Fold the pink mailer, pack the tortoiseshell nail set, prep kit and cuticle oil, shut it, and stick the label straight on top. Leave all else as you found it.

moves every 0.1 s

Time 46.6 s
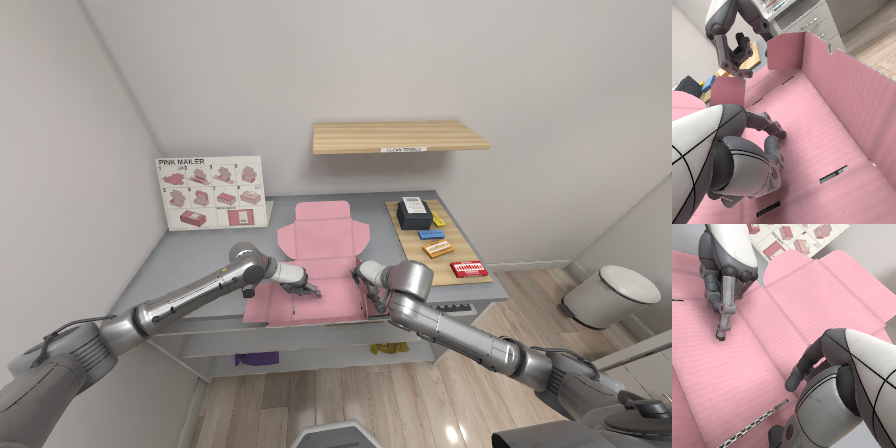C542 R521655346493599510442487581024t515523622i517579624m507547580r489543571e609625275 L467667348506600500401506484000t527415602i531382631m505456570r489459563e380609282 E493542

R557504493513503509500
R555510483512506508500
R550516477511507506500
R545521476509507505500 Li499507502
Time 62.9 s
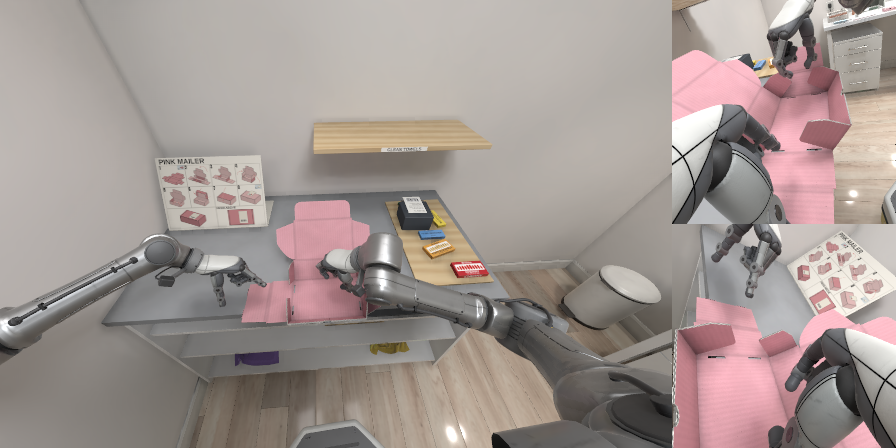C542 R497640342496600502420495559024t515522622i517579623m507547580r489543571e598618298 L431644336523594475413508451070t509507634i516388634m507453580r489457571e354587263 E493542

Ri500500501
Rt499496505i500506507m500500508r500499503 Lt500501500
Rt497486511i502518512m499506528r500499520
Rt495474511i506527510m498533549r498522550
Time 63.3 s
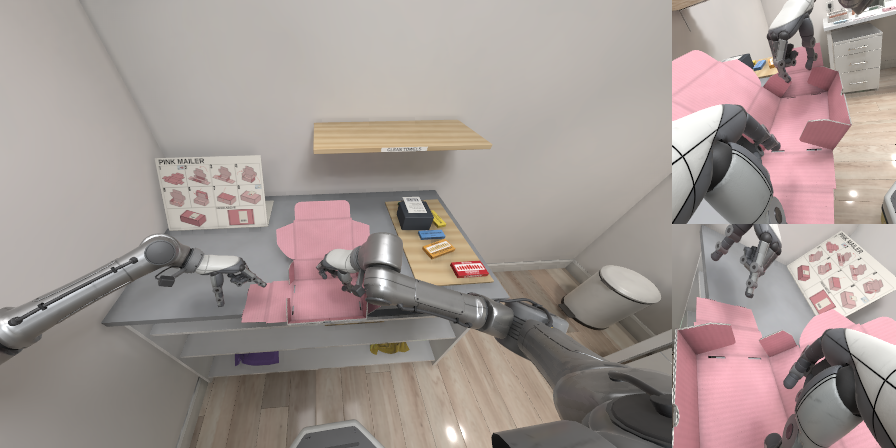C542 R497640342496600502420495559032t514518627i517587631m505547590r489542576e598618298 L431644336523594475413508451074t509511633i516388634m507453581r489457571e354587263 E493542

Rt495474506i505523505m501556545r498550557
Rt497482501i503511500m503560528r498564539
Ri503504500m500532507r501551512
Rt499496499i503502499m500517500r502526499
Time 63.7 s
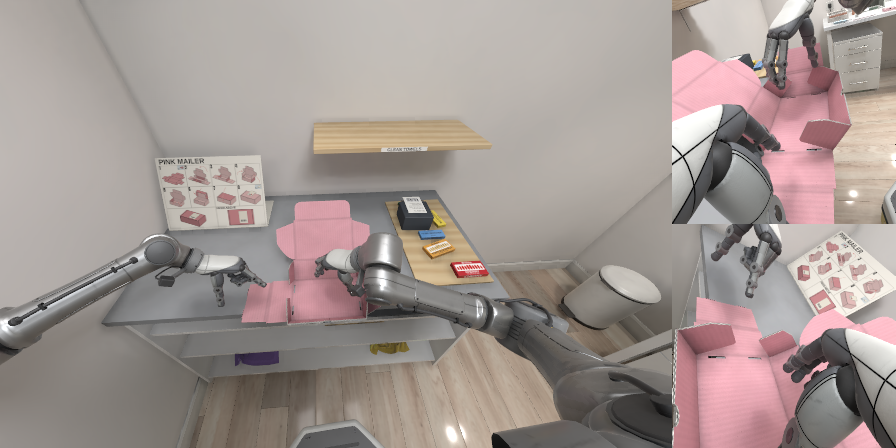C542 R497640342496600502420496559101t509492634i524611635m507606636r488606633e598618298 L431644336523594475413508451073t509510633i516388634m507453581r489457571e354587263 E493542

Rr502511498
Rt500501500i500499500m500499500r501502499 Lt500499500i500501500
R501501492500494501500t501505501i500495501m500492500r500496500 L502499501498496498500t501496501i500504501
R500504482501487501500t501508501i500491501m500488500r500492500 L505499504494491494500t501493501i500507501
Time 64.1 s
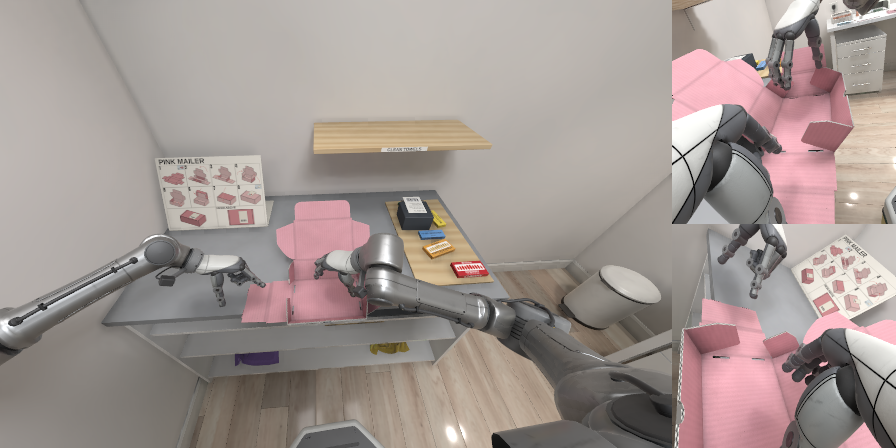C542 R497641340495600502417495555097t509494634i525609635m507605635r489609631e599618298 L431643336526593473415509448068t509508634i517394636m507453581r489457571e354588263 E493542

R500506476501482501500t502510500i500489500m500489500r500490500 L507500506492487491500t502491501i500507500
R499507475500480502500t502510500i500489500m500489500r500489500 L507500507492486490500t502489500i500505499
R499506475500480502500t502509500i500490500m500489500r500489500 L507500507492486490500t502491499i500503498
R498506474500480502500t501509500i500489500m500495500r500489500 L508499507492486490500t502491500i500504499
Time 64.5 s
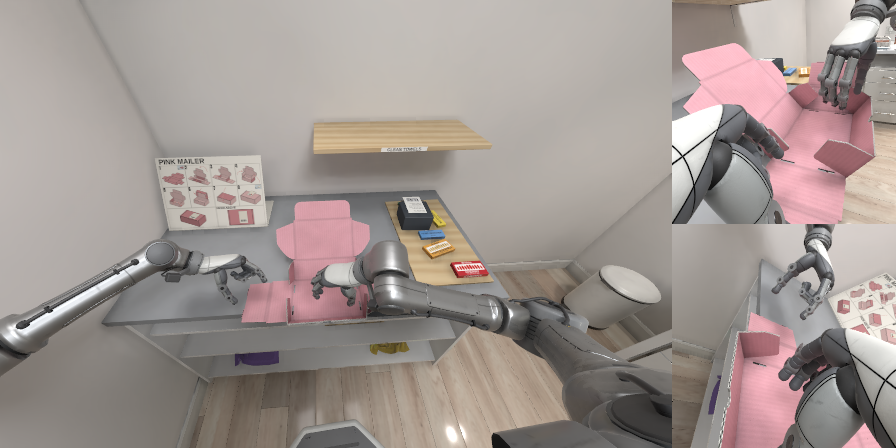C542 R496643330493600502405493530071t511506634i525595636m507592635r489595631e604615297 L435643339544584469429513431051t511495634i517402636m507453581r489457571e355591261 E493542

R495506470498481504500t502510500i500495500m500495500r500495500 L508499506492487490500t502491500i500507500
R493506464496483506500t501503500i500496500m500496500r500495500 L508499507492487490500t502490500i500510500
R489506457493485508500t501503500i500497500r500496500 L508499507492486490500t502490500i500511500
R487506453491488509500i500498500m500499500 L509499507492486490500t499500500i499500500
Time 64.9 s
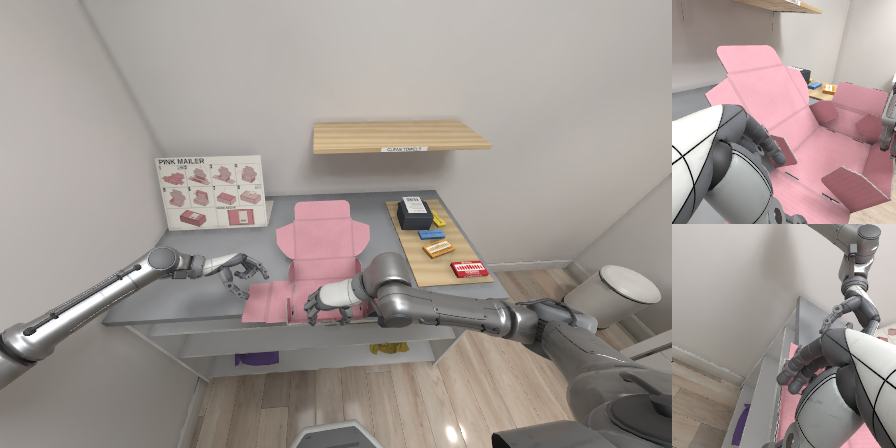C542 R491646315485599493401485507060t512512634i525588635m507587635r489589631e607613296 L439643343562573470445512417035t513484634i517413636m507453581r489457571e357595259 E493542

R485515462492492508500t500510499i500494499m500498499 L509498507492487490500t500491499i500509499m500500498r500500499
R484527478495495505500t500501500i500499500m499500500 L509498507492487490500t500501500i500502500m500500499r500500501
R488525491t500501500m500501500 L509498508492486490500t500499500i500504500
R495512498m500501500 L509498508492486490500t499499500i500504500r500500501
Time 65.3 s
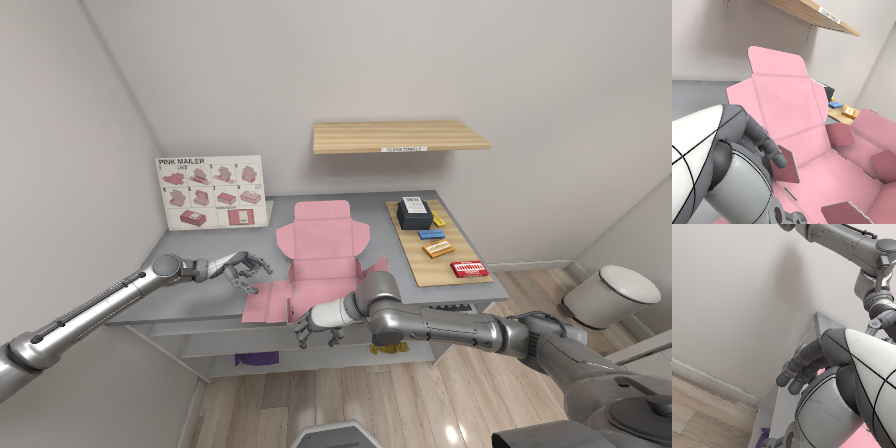C542 R486654307480597486402480502055t513515634i525586635m506587635r489588631e604619292 L442642346575561474461509408032t513483634i516416636m507453579r489457572e358599258 E493542

Rt500499500 L509498508492486491500t500487498i501515497m500500498r500499497
L509498507493487491500t500501500i500501500m500500501r500500499e501502499
L510497508493487490500t500501500e502502500
L510497509492486490500t499506501e502502501
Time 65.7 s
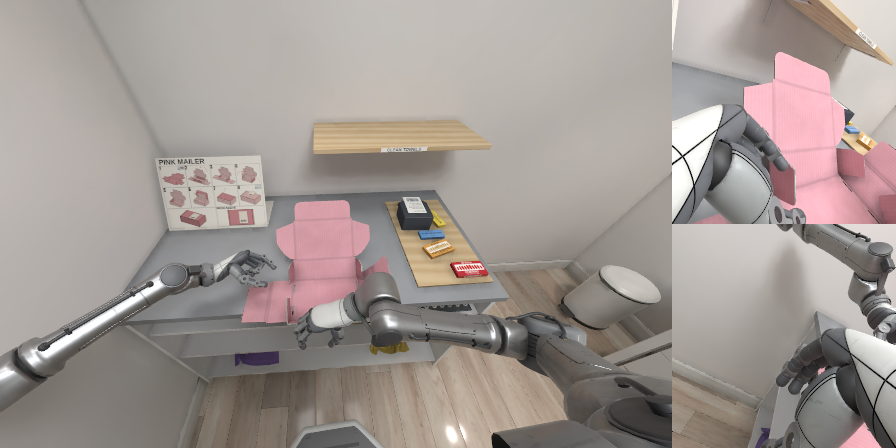C542 R486655307480597486402480503056t513515634i525587635m506587635r489588631e604619291 L447641351588546485482501402028t514480634i516419635m507453580r489457571e358600257 E493542

L511499510492486490500r500500501
L512499510492487490500i500499500
L514501511492487489500
L517503512493487488500
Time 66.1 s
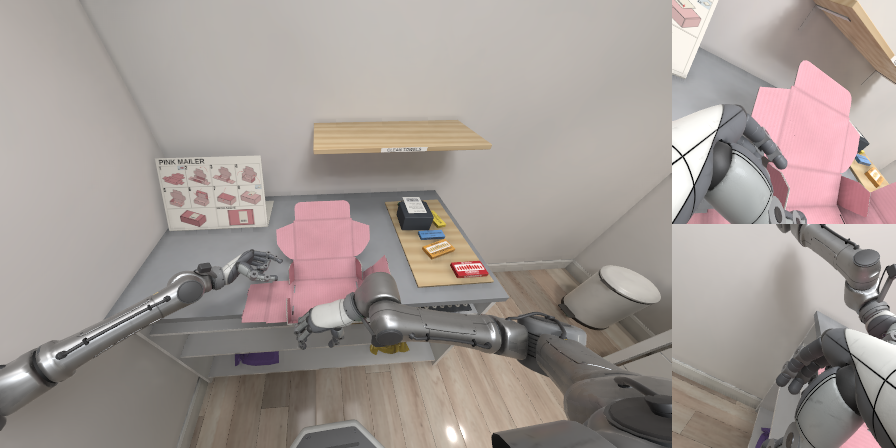C542 R486655307480597486402480503056t513515634i525587635m506587635r489588631e604619291 L452640356595531497500490400030t513482634i516417636m507453580r489457571e360602258 E493542

L525511514495490487500
L532519515498493486500e531534512
L527517512499496489500e527527511
L514508506e515514505
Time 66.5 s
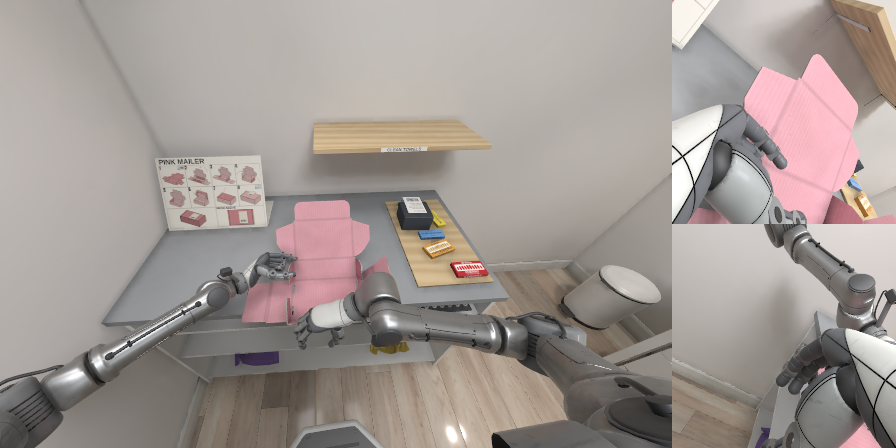C542 R485655306480597486402480503056t513515634i525587635m506587635r489588631e604619291 L463645362599514505507486401030t513482634i516417636m507453580r489457571e369613261 E493542

L502502500500499499500e504504501
hold
hold
R499499507502500500500 L500505497
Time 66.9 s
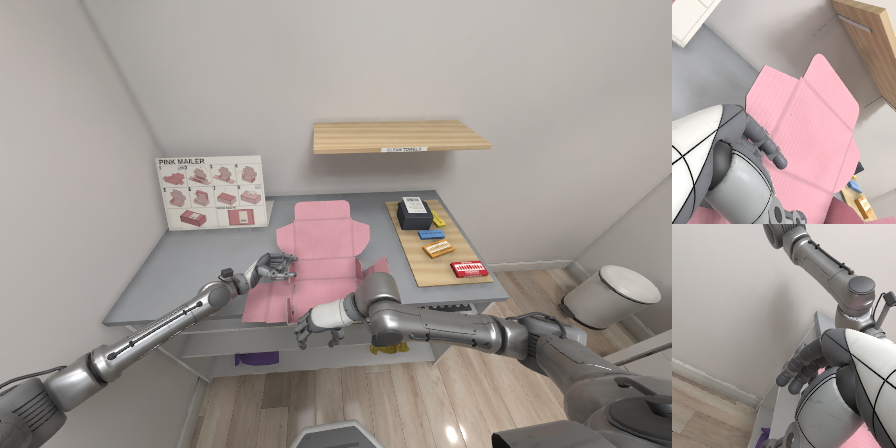C542 R486655307480597486402480503056t513515634i525587635m506587635r489588631e604619291 L463646362599514505507486401030t513482634i516417636m507453580r489457571e370614261 E493542

R497500513503501499500 L501510495499500500500
R497499510503501499500 L501508491498500500500
R499499503 L500502489497500500500e496498495
L500499486496500500500e494497493
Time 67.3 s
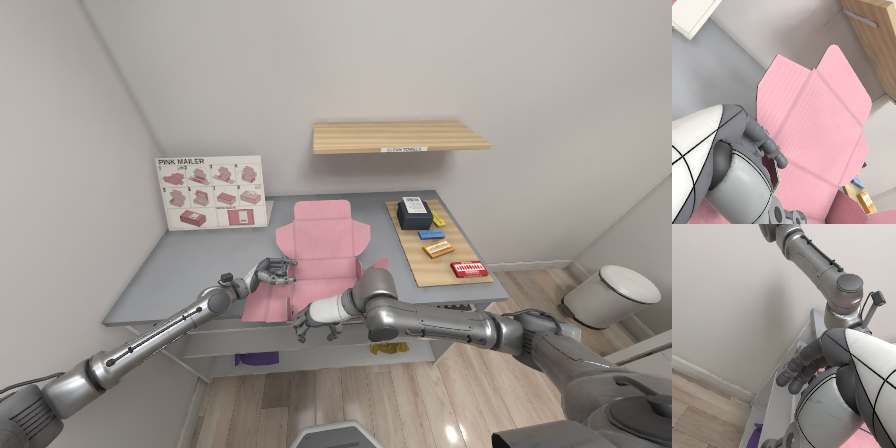C542 R485655310480598490402481503056t513515634i525587635m506587635r489587631e603619293 L462649358599514505507483402031t513482634i517416636m507453580r489457571e370615259 E493542

Rr499501500 L502497484494500500500e495499491
L503497484493500499500e499504487
L503498484493500499500i498501500e503510484
L503499484494500499500e504510484
